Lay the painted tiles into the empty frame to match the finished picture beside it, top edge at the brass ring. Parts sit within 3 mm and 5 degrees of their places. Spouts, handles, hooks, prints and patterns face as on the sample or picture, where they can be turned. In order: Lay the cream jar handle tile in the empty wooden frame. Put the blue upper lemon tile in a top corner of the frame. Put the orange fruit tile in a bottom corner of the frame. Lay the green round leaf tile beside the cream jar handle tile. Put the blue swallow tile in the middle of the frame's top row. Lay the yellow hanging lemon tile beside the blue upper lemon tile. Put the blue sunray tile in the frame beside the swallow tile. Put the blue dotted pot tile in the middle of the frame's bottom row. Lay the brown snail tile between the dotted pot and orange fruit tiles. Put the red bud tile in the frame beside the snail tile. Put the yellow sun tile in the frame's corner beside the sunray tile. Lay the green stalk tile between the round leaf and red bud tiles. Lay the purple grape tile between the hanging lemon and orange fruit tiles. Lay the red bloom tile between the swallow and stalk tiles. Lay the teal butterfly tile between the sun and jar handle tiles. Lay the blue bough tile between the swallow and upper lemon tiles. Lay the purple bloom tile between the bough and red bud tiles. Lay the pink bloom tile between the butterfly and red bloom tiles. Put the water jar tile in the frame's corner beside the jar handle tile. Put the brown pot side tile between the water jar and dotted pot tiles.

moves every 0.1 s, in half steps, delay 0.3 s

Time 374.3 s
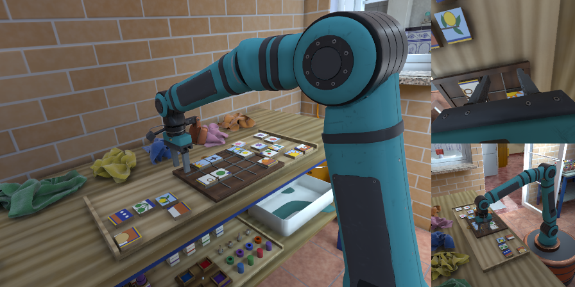C522 R458603445501600500435500576058

R416498387499494501500
R416498388
R418502391499496501500
R426508400499496501500
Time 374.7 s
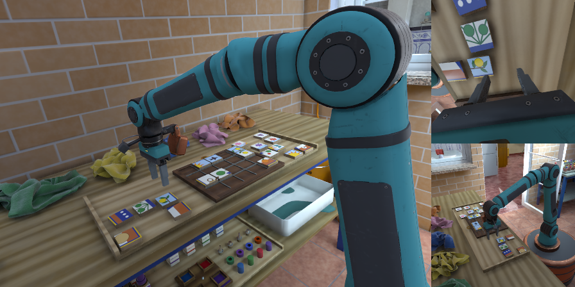C522 R443603426501600500432500574058

R438516414
R453522436499496501500
R468524455
R484516476
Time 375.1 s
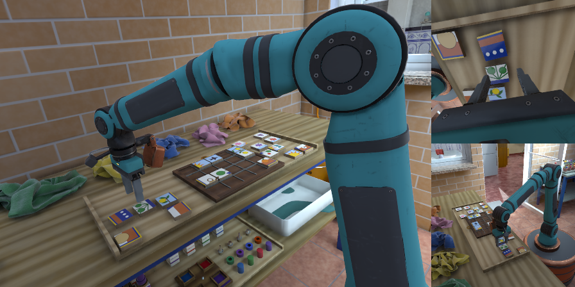C522 R430603409500600500431500572058

hold
hold
hold
hold
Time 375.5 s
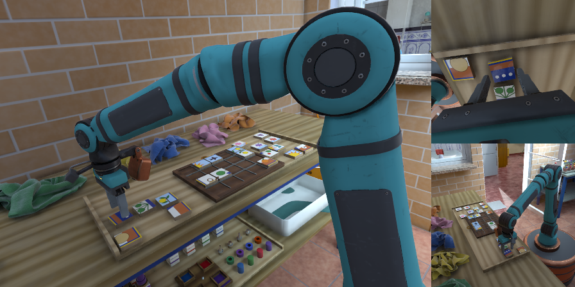C522 R421608397500600500429500571058

hold
hold
R501496501
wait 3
R504508499
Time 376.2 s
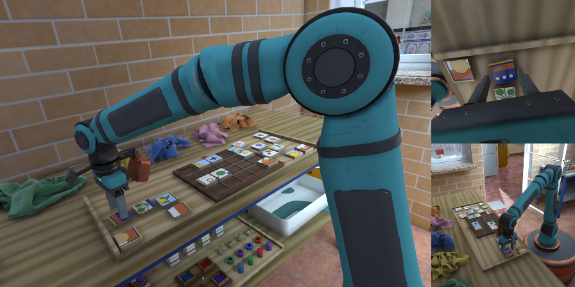C522 R421608397500600500429500571058

R504520499
R503526500
R501522499
R503512500
R503506500
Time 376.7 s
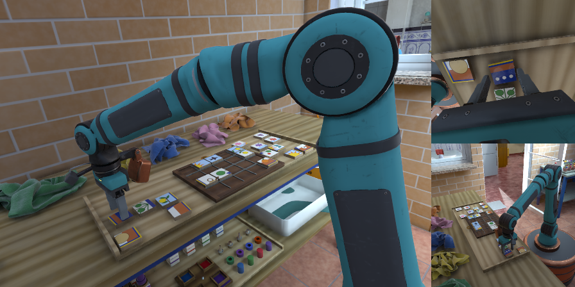C522 R421609397500600500429500571058

R503500500
R501498499500500500488
hold
hold
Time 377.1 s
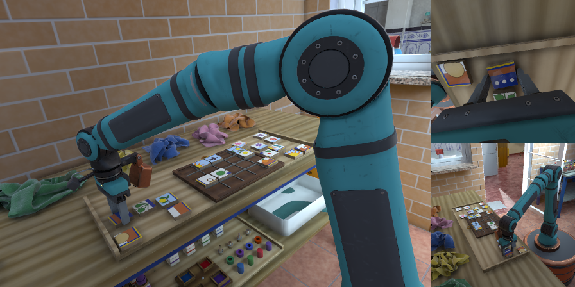C522 R421613397500600500429500571058

hold
R503492500
R503472500500500500490
R504450501500498500500
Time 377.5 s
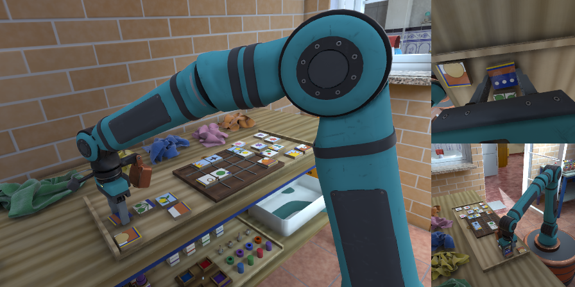C522 R421613397500600500429500571053

R518440507500492500500
R535444516500484500500
R563458530500472500500
R588468542500462500500
